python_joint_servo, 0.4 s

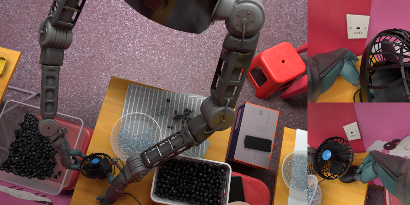R joints 41 20 -54 49 110 -36 -17, 636 -59 40, -19 74 -64, 97 24 0, 0, tips 15 38 124, 16 59 126, 6 44 75, -10 40 66. L joints 41 17 -61 58 24 -24 75, 689 49 27, 17 -57 -80, -97 -23 -4, 96, tips 35 13 122, 21 -100 126, 4 -100 125, -12 -101 122. Torso joints 190. Base. Camera 529 195 1150, -22 -10 -97, -44 90 1
right.servo_j([0.717, 0.356, -0.951, 0.861, 1.925, -0.627, -0.294])
right.gripper.move(0.000)
right.move_thumb(0.015, 0.038, 0.124)
right.move_index(0.016, 0.059, 0.126)
right.move_middle(0.006, 0.044, 0.075)
right.move_ring(-0.010, 0.040, 0.066)
left.servo_j([0.722, 0.300, -1.059, 1.009, 0.423, -0.424, 1.310])
left.gripper.move(0.096)
left.move_thumb(0.035, 0.013, 0.122)
left.move_index(0.021, -0.100, 0.126)
left.move_middle(0.004, -0.100, 0.125)
left.move_ring(-0.012, -0.101, 0.122)
torso.move(0.190)
base.move(0.000, 0.000, 0.000)

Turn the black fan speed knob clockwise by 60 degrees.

right.servo_j([0.695, 0.385, -0.967, 0.926, 1.908, -0.606, -0.254])
right.move_index(0.016, 0.055, 0.126)
right.move_middle(0.006, 0.044, 0.074)
right.move_ring(-0.010, 0.040, 0.067)
left.servo_j([0.658, 0.257, -0.996, 0.975, 0.257, -0.397, 1.391])
left.gripper.move(0.081)
left.move_thumb(0.002, -0.019, 0.125)
left.move_ring(-0.013, -0.101, 0.121)
torso.move(0.188)
